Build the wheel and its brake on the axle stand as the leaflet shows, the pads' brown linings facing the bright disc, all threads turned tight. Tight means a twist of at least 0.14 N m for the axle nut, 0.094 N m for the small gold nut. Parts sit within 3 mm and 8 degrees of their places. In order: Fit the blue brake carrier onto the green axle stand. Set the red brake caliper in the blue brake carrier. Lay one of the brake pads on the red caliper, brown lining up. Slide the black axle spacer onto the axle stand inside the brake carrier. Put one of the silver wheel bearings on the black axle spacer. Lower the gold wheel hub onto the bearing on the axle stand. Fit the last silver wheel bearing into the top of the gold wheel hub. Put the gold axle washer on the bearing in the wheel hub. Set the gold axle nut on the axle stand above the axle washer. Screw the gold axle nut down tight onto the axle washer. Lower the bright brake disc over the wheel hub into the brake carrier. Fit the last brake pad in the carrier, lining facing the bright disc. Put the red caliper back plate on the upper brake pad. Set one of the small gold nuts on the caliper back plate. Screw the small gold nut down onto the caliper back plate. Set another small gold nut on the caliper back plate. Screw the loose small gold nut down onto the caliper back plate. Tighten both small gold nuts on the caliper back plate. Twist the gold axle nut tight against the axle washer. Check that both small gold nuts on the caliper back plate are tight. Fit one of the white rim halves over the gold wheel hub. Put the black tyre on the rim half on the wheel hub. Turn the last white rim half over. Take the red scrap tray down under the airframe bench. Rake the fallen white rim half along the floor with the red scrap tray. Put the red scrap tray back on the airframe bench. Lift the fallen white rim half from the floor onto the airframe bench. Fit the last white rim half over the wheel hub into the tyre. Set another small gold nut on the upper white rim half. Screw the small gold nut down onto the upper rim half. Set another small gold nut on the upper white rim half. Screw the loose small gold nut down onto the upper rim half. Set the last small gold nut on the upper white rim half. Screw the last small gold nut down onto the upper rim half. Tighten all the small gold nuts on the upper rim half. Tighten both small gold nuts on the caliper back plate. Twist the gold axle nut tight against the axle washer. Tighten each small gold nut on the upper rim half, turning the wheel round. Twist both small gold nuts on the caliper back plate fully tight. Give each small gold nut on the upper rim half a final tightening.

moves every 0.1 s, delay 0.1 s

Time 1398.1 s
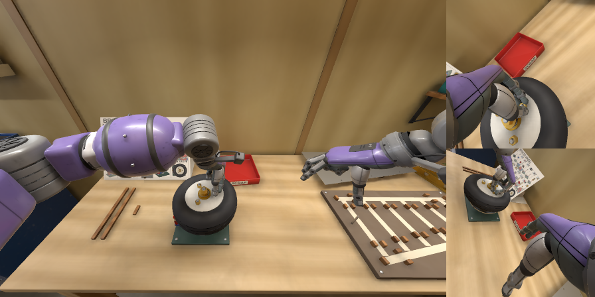C535 R568568314500600500429500571096t515488623i523606624m506606625r490540566e619558245 L497586328495597475480475405005t515463624i524446625m506441626r490459561e421537296 E500534

L499501500500519500500
L500501500500531500500
L501501500500538500500t500491498i499504499
L500501500500538500500
L500501500500525500500
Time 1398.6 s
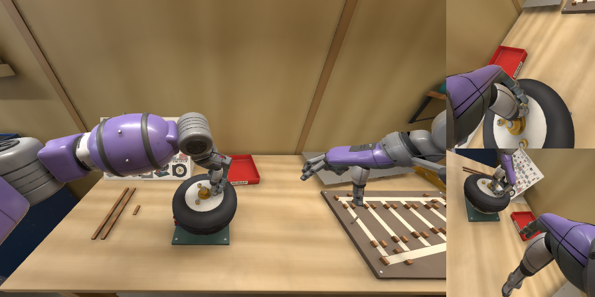C535 R568568314500600500429500571096t515488623i523606624m506606625r490540566e619558245 L496586328485597479445475420004t517462625i524445625m506442625r490459562e418537295 E500534

Le499498500
L499502500
Lt497492497i499505498
hold
hold
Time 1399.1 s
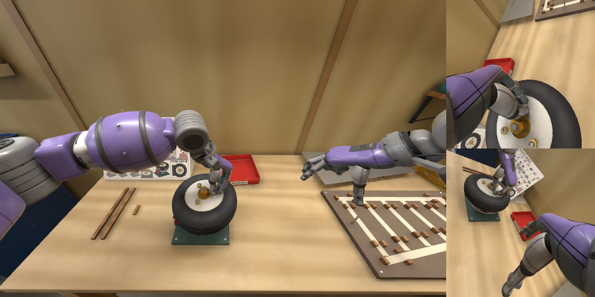C535 R568568314500600500429500571096t515488623i523606624m506606625r490540566e619558245 L496586328481597483429475434003t517462625i524445625m506442625r490459562e417536295 E500534

L499502501500492500500t497491497i499506498m500505498r500500499
L499502501500485500500t497490496
L499502500500488500500t497488496i499506498m500506497
L499502500500494500500
Lt498486495i498506498m500507497r500499499
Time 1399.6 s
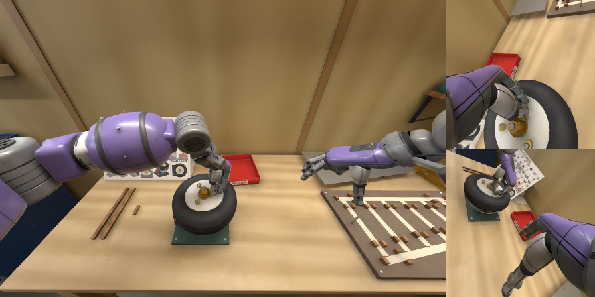C535 R568568314500600500429500571096t515488623i523606624m506606625r490540566e619558245 L497586328484597480440475424003t516462625i524446625m506442625r490459561e418537295 E500534

hold
Lt499488496i499505498m499506497
Lt499496499i500502499m500502499r500501500
Lt500501500i500499500m500499500r500501501
Lt500502500i500498500
Lt500502500i500498500m500498500
